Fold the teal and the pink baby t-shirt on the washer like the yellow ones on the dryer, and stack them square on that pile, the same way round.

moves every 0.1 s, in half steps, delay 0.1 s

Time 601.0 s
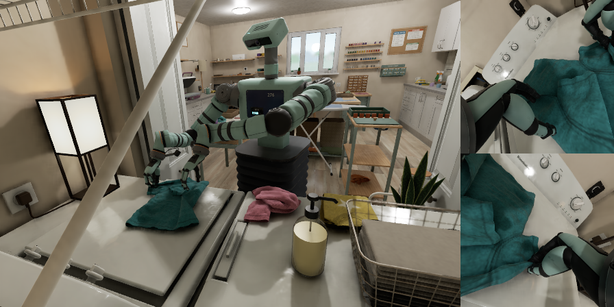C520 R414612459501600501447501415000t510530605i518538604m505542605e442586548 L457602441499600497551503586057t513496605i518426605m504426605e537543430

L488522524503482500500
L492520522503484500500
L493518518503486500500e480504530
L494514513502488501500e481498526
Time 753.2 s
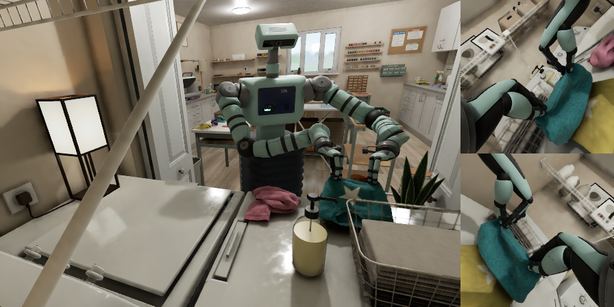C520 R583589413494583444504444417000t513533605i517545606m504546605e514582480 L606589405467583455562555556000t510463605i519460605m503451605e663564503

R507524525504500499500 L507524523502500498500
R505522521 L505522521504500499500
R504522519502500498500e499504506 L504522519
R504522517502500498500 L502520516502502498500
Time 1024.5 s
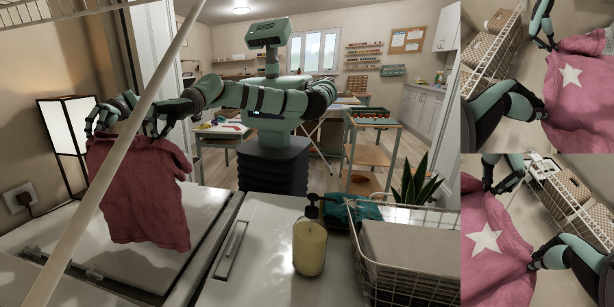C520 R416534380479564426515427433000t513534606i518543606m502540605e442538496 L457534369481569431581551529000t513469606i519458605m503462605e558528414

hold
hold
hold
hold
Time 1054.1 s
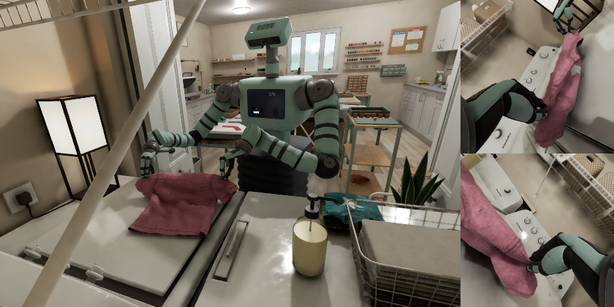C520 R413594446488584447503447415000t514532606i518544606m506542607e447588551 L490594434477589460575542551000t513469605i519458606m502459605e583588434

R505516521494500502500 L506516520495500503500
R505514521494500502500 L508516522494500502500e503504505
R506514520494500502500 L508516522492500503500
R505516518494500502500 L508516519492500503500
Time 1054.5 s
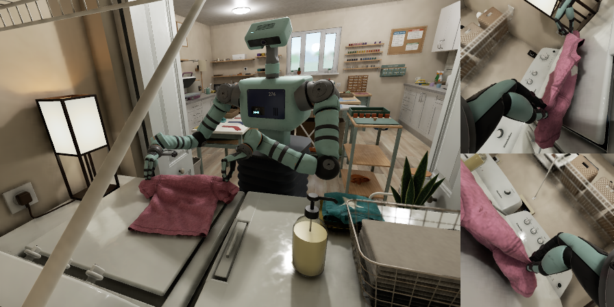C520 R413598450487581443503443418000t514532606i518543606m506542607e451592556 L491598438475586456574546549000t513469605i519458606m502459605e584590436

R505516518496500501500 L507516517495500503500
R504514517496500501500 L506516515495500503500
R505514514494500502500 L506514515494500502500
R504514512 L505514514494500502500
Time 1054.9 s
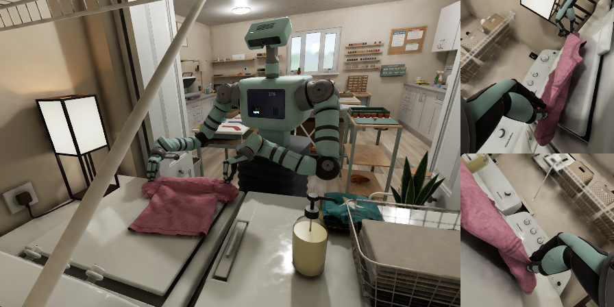C520 R414602454486579440504440420000t514532606i518543606m506542607e454594560 L492602442473583452573550547000t513469605i519458606m502459605e585591438

R502516510496500501500 L505516511495500503500
R504516509 L503516508495500503500
R505512507498500501500 L503514508
R503510505498500501500 L503510505498502501500
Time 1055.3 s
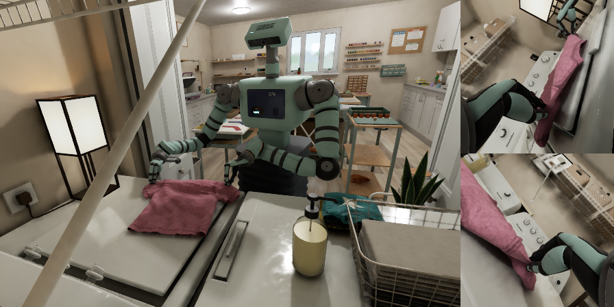C520 R414606456486576437504437422000t514532606i518543606m506542607e457595561 L492606444472581448572554545000t513469605i519458606m502459605e586593440

R503508505 L503508505498500501500
R502504503498500501500 L504504502498500501500
hold
hold
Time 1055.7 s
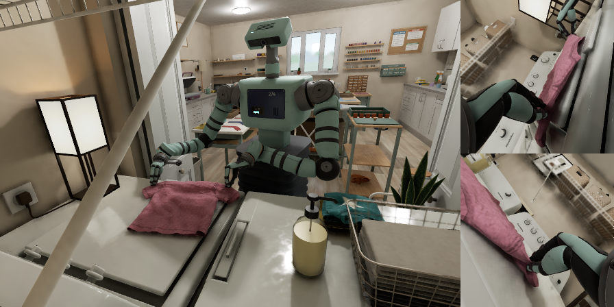C520 R414608457485576436504436423000t514532606i518543606m506542607e459596562 L492608445471580447571555544000t513469605i519458606m502459605e586593441

hold
Rt502526488i498485493m498490494 Lt502475489i497517492m502507496
Rt500513494i499496497m498499497 Lt501488495i498505497m501497499
Rt499493498i500512500m498513499 Lt500506499i500487501m501487500
Rt499484499i500518500m498518499 Lt500516500i500484500m501479501
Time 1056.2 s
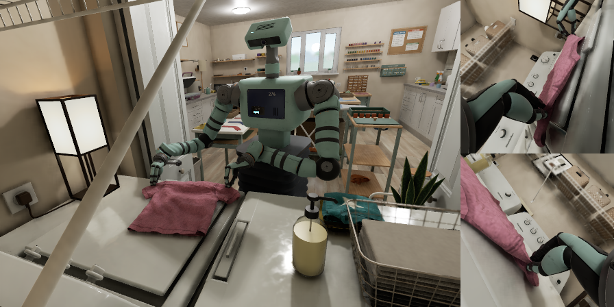C520 R414608457485575436504436423000t514532605i518545606m505543606e459596562 L492608445471580447571555544000t513468605i518457606m503456605e587593441

Rt499481500i500520500m498516499 Lt500519500i500479499m501482500
Rt500487501i500511500m499512500 Lt500512500i500488499
Rt500495500m499506500 Lm500497500
Li500499500m500499500
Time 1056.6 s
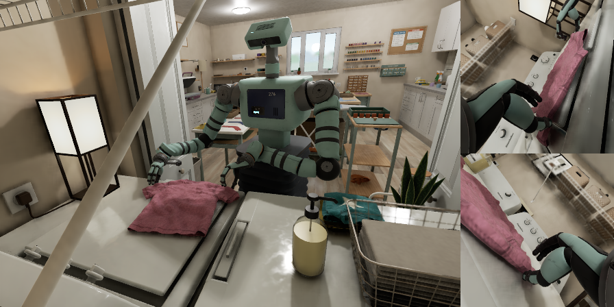C520 R414608457485575436504436423035t513515605i518564606m503562605e459596562 L492608445471580447571555544035t513485605i518437605m504437605e587593441

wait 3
Lt500499500
hold
R504496502
hold
L502496503
R501496502
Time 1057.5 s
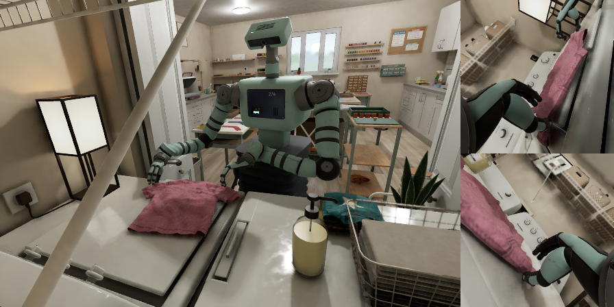C520 R414608457485575436504436423036t513515604i518564606m503564605e459596562 L492608445471580447571555544035t513484604i518437605m504436605e587593441

L504496502
R504496502
R504496502
R502494503 L505496504
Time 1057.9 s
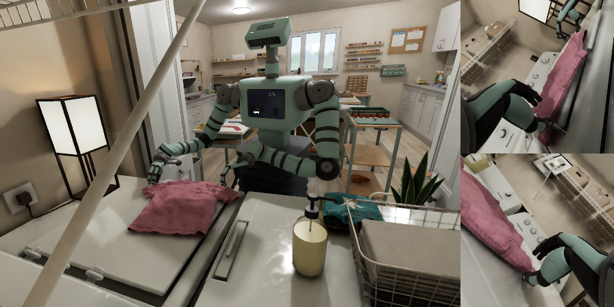C520 R414608457485575436504436423036t513515604i518564606m503564605e459596562 L493608445471580447571555543035t513484604i518437605m504436605e587593441

R502494506 L506496505
R504494509 L507496507
R505492511 L508494509
R504492512 L510492508e500500500
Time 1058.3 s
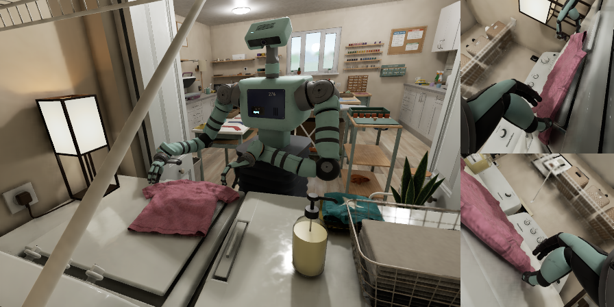C520 R414608459485575436504436423036t513515604i518564606m503564605e459596563 L493607446471580447571555544035t513484604i518437605m504436605e587594441

R501492512 L510492508
R502490510 L510492508
R503490508 L509492506
R501488504502500499500 L509488503503502501500
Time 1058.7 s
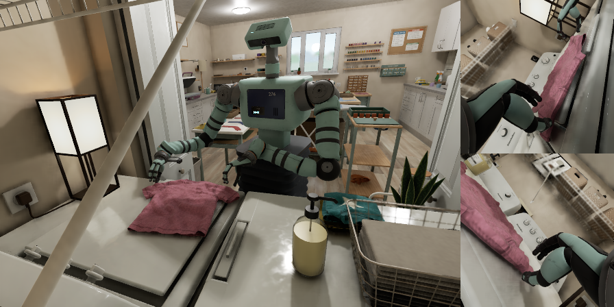C520 R414606461485576436504436423036t513515604i518564606m503564605e459596566 L495606448471580447571555544035t513484604i518437605m504436605e588594442

R499484503508506494500 L509484499510506500500
R498482501512510492500 L508482494516508499500
R497478499512510489500 L510478493519510496500
R497476499512510489500 L510474493520510498500e512482475
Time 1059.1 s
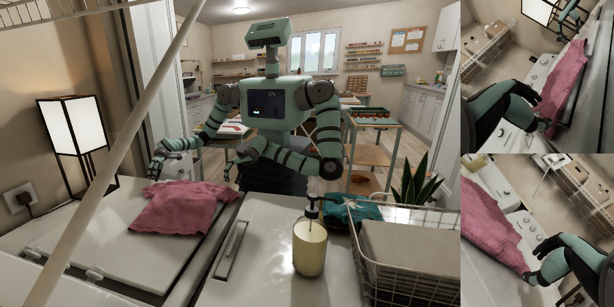C520 R414604462485579441499440420036t513515604i518564606m503564605e457594567 L496604448470583454573551544035t513484604i518437605m504436605e590593440

R497476502513510491500 L509472492519510499500e512478472
R497476502513510491500 L508472490519510499500e513480474
R496478501512510489500 L508474490520510498500e513478474
R496484501512510489500 L508476490518510497500e512476472
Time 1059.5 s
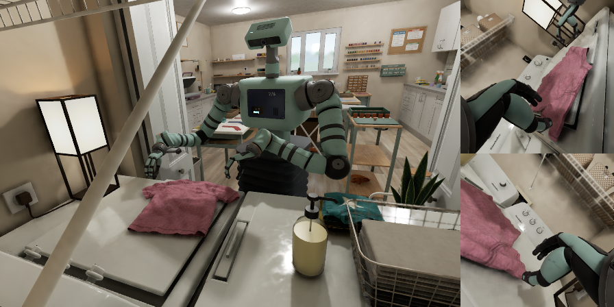C520 R413600462488586450488448415036t513515604i518564606m503564605e453592566 L498599446468590469578543546035t513484604i518437605m504436605e593589434

R496490501513510491500 L508478490515510497500
R497494499514510493500 L507482485511510495500
R498494497515512494500 L506484481507510493500
R497494495517512496500 L506484477503512491500
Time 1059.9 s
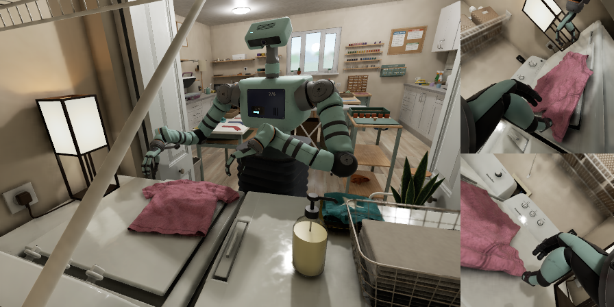C520 R411598462491591459478458412036t513515604i518564606m503564605e450590563 L499595444469593483582536544035t513484604i518437605m504436605e595583428

R497496495517512496500 L503484473503512491500
R495496493515512494500 L503484469504512492500
R497498492515512494500 L501486463504510492500
R497498492517512496500 L502488460503510491500
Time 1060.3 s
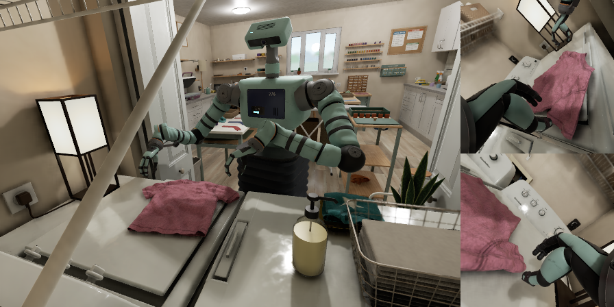C520 R410598461492595471468470410036t513515604i518564606m503564605e447588558 L499592438474596488588529537035t513484604i518437605m504436605e597575422

R497498492517512496500 L499488457503512491500
R498498490515512494500e491492462 L500488454504512492500
R496500488515512494500e492492460 L500490451504510492500
R497500492514510495500 L500490458503510493500
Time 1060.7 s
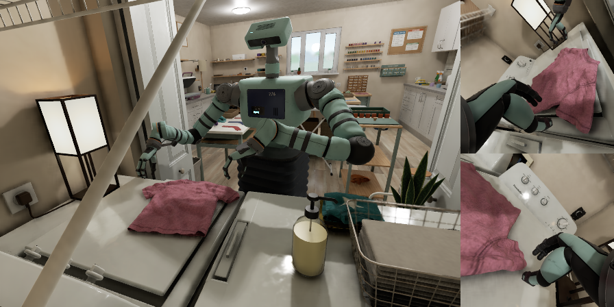C520 R409599459494599484459483410036t513515604i518564606m503564605e444586551 L499590429480598493593521530035t513484604i518437605m504436605e599566416

R501498497 L500492478
hold
R501496502500500500500
hold
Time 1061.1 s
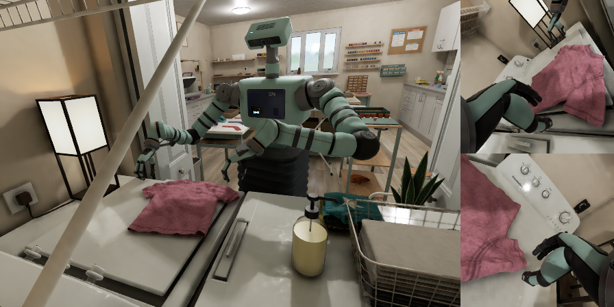C520 R408599458495599491455489412036t513515604i518564606m503564605e443585548 L499589423483598495595518526035t513484604i518437605m504436605e600561413

hold
L503498501
Rt500499500i500501500m500501500
R503498501500498500500t500497500i500503500m500503500
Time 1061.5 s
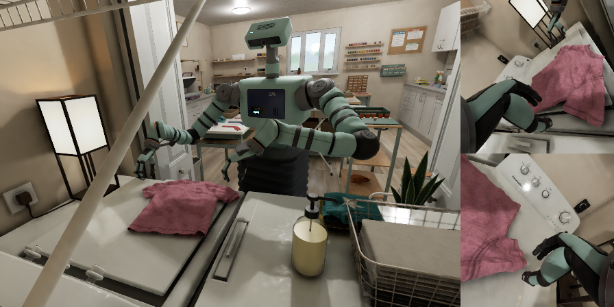C520 R408599458495599491455490412036t513515604i518564606m503564605e443585547 L499589423483598495595518526035t513484604i518437605m504436605e600561414

R503500501500494500500
R503502498500492500500
R502504496500490500500
R501506494500488500500
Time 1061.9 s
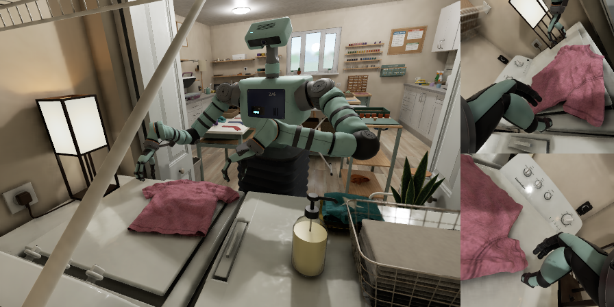C520 R408600458496599491459490410041t513513604i518566606m503567605e443585548 L499589423483598495595518526035t513484604i518437605m504436605e600561414

R501508494500486500500
R502510496500486500500
R502510496498486501500
R502512496500484500500
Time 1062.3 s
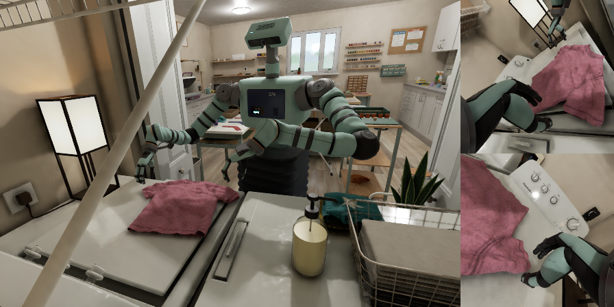C520 R408603456497599490468490406042t513512604i518566606m503567605e442584547 L499589423483598495595518526035t513484604i518437605m504436605e600561414

R502514496500484500500
R501514497500488500500
R501514497500490500500
R502514499500490500500
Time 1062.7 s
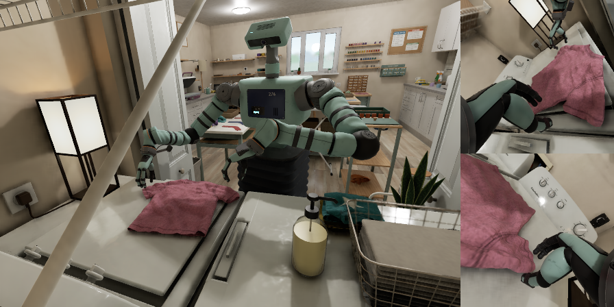C520 R408607455498599490478490403042t513512604i518567606m503567605e442584547 L499589423483598495595518526035t513484604i518437605m504436605e600561414

R502514499500492500500
R502512499500492500500
R503508501498494501500
R503504501
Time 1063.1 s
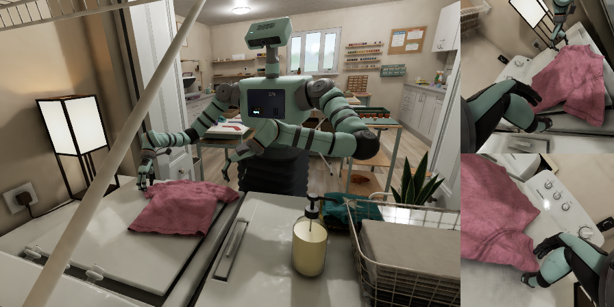C520 R408610455499599490485490402042t513512604i518567606m503567605e442584546 L499589423483598495595518526035t513484604i518437605m504436605e600561414

hold
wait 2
R503498501
R503500501
hold
